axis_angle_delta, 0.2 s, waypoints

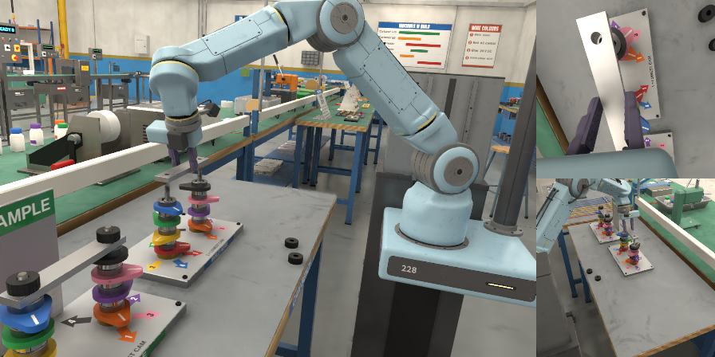R 298 -515 194, -35 0 -94, 0 100 0, 29. Camera 1038 -144 404, -93 -26 -27, -28 96 6

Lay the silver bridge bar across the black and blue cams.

position: 0.0 0.0 -0.8; rotation: -0.77 0.07 0.64 0.1; gripper: 1.8
